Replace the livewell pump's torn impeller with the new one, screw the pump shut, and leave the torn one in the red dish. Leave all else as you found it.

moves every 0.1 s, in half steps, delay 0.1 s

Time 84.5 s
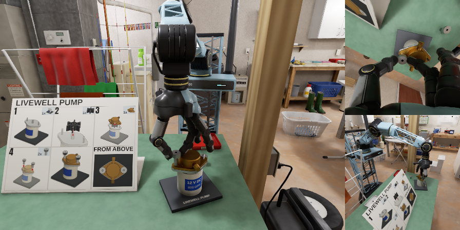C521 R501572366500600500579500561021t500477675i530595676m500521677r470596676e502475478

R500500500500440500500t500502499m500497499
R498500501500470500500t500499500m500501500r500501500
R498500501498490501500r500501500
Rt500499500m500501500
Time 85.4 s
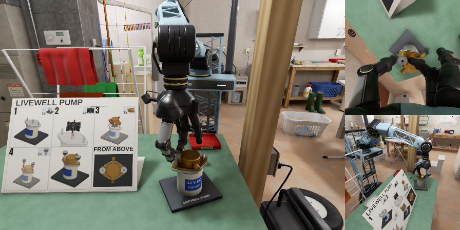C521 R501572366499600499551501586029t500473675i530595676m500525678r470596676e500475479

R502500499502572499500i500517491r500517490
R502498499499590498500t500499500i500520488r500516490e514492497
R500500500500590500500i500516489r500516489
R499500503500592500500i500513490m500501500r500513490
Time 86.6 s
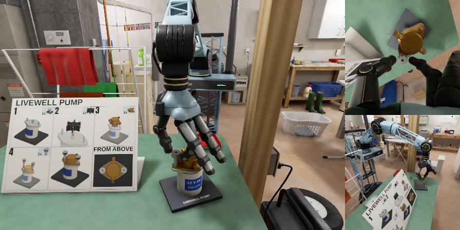C521 R501572366500600500564501423032t500472675i530622659m500527678r470624657e513471476

R500498500499594498500
R500498500499594498500
R500498500500594500500
R500500500500594500500
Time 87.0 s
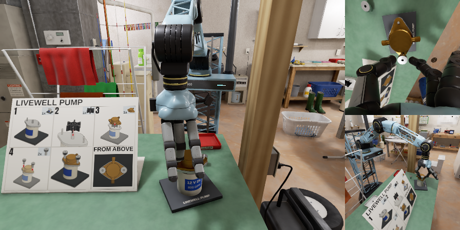C521 R501572366500600500510500400032t500472675i530622659m500527678r470624657e516470476

R500500500500594500500
R500500500500594500500
R500500500500594500500e516500496
R502502499500594500500
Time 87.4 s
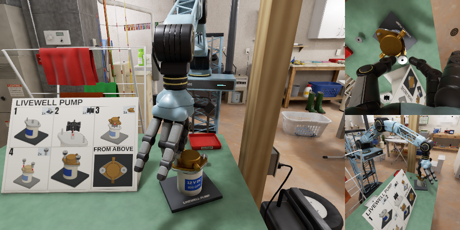C521 R501572366500600500438500421032t500472675i530622659m500527678r470624657e522469475

R498502501500594500500
R501500502500594500500i500503498
R503498501499594498500t500503500m500497500
R500498500499594498500m500496500
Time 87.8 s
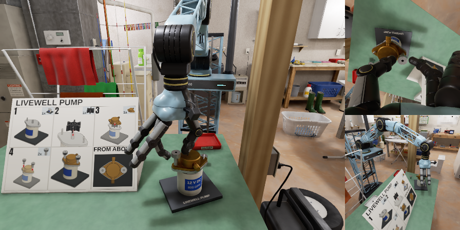C521 R501572366500600500405500469032t500472675i530623658m500527678r470624657e526469474

R498498501500574500500t500504500m500496500
R500500500502542499500t500504500m500496500
R500500500500492500500t500500501m500500501
R500500500500444500500t500501500i500499501m500495499r500499501
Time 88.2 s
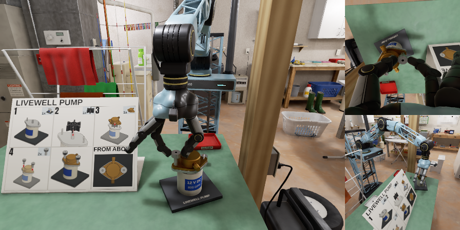C521 R501572366501600500401501512024t500476675i530624657m500523678r470624657e529469473

R500500500500414500500t500504499i500494505m500491497r500493506
R500500500500406500500t500507497i500493506m500487495
R500500500500404500500i500492506r500492506
R501498502498406501500t500508497i500492506m500488496r500492506
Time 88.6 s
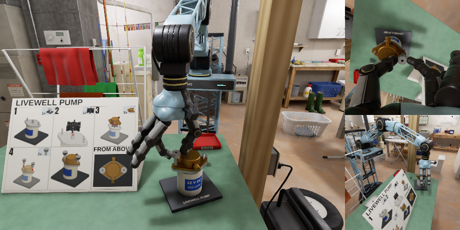C521 R501572366501600500415501448021t500476675i530618662m500521677r470617663e524469474

R500500500498406501500i500492506r500492506
R500498500500406500500i500492505r500492505
R498500501500406500500t500507498i500492505r500492505
R500500500500406500500i500492505r500492505
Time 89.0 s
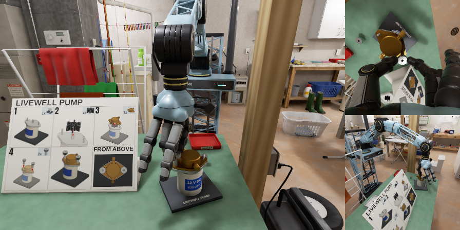C521 R501572366500600500459500409021t500476675i530609669m500521677r470608669e521469475

R498498501500406500500i500492505r500492505
R500500500501404502500i500492504
R498500501500404500500i500493503
R498500501500406500500t500508498i500494503
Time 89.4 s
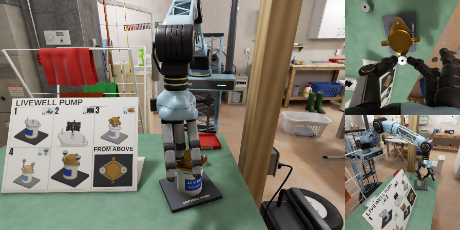C521 R501572366500600500525501403021t500476675i530599674m500521677r470600675e516470476

R498500501500406500500
R498500501500406500500
R500500500500406500500
R498500501500406500500
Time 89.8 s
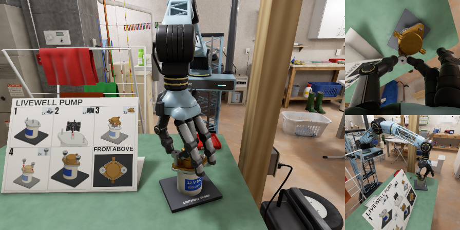C521 R501572366500600500585500447021t500477675i530595676m500521677r470599675e510471477

R500500500500406500500
R498500501500406500500
R498500501500406500500e472510507
R500500500498406501500
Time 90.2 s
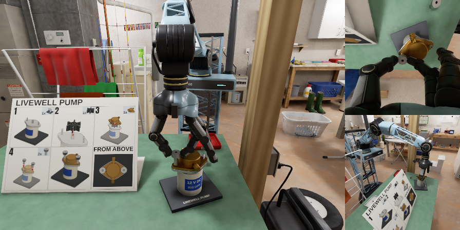C521 R501572366500600500599500512021t500477675i530595676m500521678r470599675e505473478

R498500501498408501500
R500500500500410500500
R500500500500410500500
R500502500500418500500t500505499m500492498
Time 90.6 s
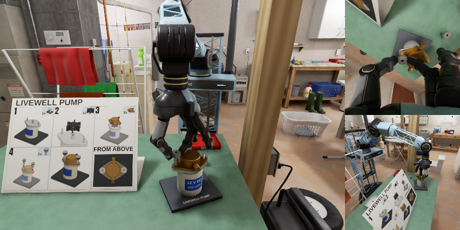C521 R501572366500600500577500564021t500477675i530595677m500521678r470599675e502474478

R498500501500446500500t500501500m500498500
R498500501500474500500t500499500m500501500
hold
Rt500499500m500501500
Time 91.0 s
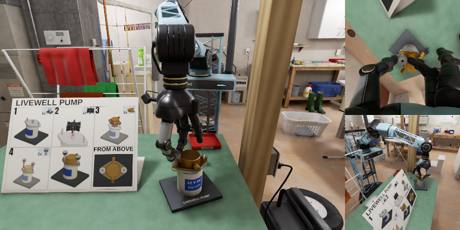C521 R501572366500600500551500586023t500476676i530595677m500523678r470599675e499476479

Rt500499500m500501500
R502500499t500497500m500503500
Rt500497500
Ri500507497r500506497
Rt500498500i500517491r500514491
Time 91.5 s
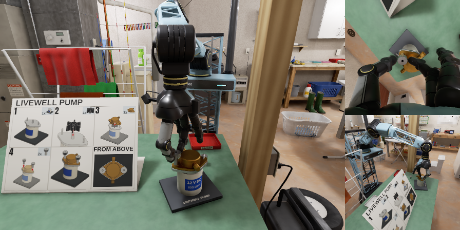C521 R501572366500600500551500586029t500473676i530595676m500525678r470600675e499476479

R502500499i500518489m500501500r500514491
Ri500515490r500512491
Ri500513490r500512490
Ri500511491r500510492
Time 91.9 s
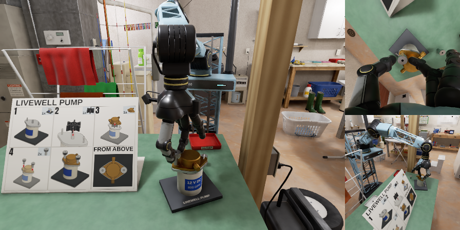C521 R501572365500600500551500586032t500471676i530617664m500526678r470617663e500476479

Rr500507494
R500500500500526500500
R500500500500560500500i500502498r500501499
R500498500500584500500i500501499
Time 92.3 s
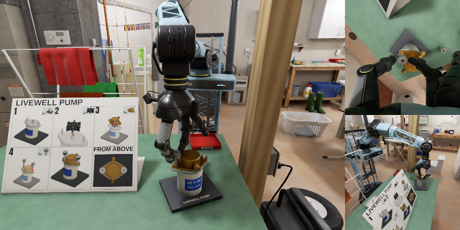C521 R501572365500600500567500574032t500471676i530624657m500526678r470624657e501475478

R498498501500590500500
R500500500500590500500
R500502500500592500500
R500500500500594500500e516494496
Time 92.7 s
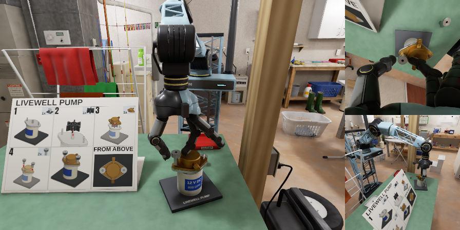C521 R501572365500600500596500527032t500471676i530624657m500526678r470624657e504473478

R501498502500594500500
R498498501500594500500
R502500499500594500500
R503500501500594500500
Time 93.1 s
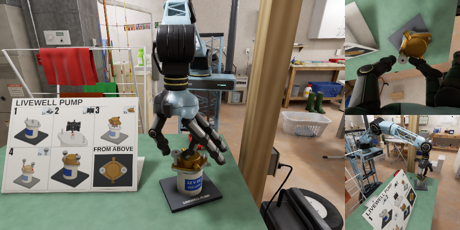C521 R501572365499600500592501460032t500471676i530624657m500526678r470624657e508472477

R501500502499594498500
R501498502499594498500
R500498500500594500500
R499500498502594499500
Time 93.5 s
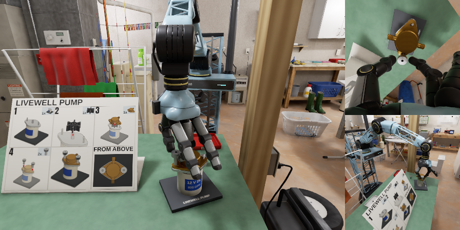C521 R501572366500600500547500412032t500471676i530624657m500526678r470624657e513470476

R500500500500594500500
R498500501500594500500
R503498501500594500500
R500500500500594500500
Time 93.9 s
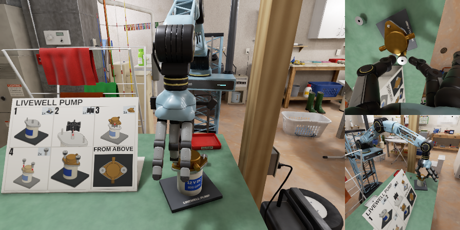C521 R501572366500600501473501404032t500471676i530624657m500526678r470624657e519470475

R500500500500594500500
R500500500499594498500
R502500499499594498500
R500500500500594500500
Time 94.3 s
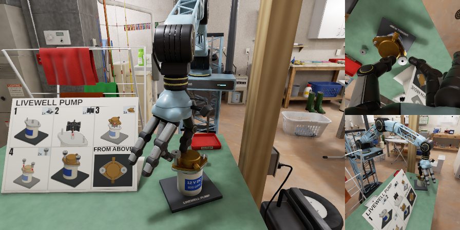C521 R501572365501600500424501436032t500471676i530624657m500526678r470624657e523469474

R501500502500594500500t500503500m500497500
R501500502500594500500t500505500m500495500
R500500500500582500500t500505500m500495500
R500500500500552500500t500501500m500498500
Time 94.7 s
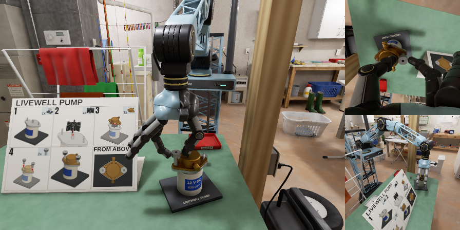C521 R501572366500600500400500504025t500475676i530624657m500523678r470624657e529469473

R502500499500510500500t500502499i500498502m500495498r500498502
R500498500500458500500t500505498i500494505m500490496r500493506
R500500500500422500500t500506498i500493506m500489496r500493506
R500498500500406500500t500506498i500492506m500488496r500492506
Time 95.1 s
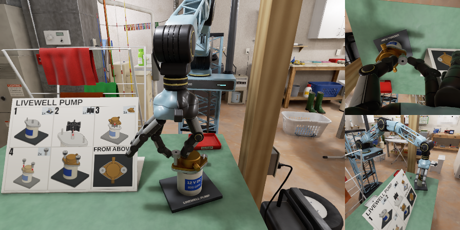C521 R501572365500600500400500493022t500476675i530621660m500522677r470620661e529470473

R501498502500404500500i500492506r500492506
R500498500500404500500t500507498i500492506m500488496r500492506
R500498500500406500500i500492505r500492505
R500498500500406500500i500492505r500492505
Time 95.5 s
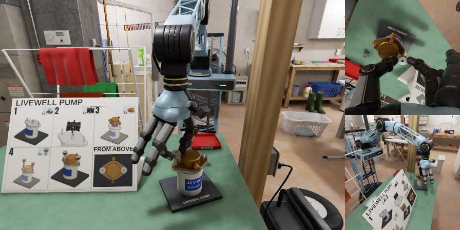C521 R501572366500600501433501426021t500477675i530610668m500521677r470610669e523470474

R500498500498406501500i500492505r500492505e470500508
R500498500498406501500i500492505r500492505
R500498500500406500500i500492504r500493504
R500500500500406500500i500493503r500496502
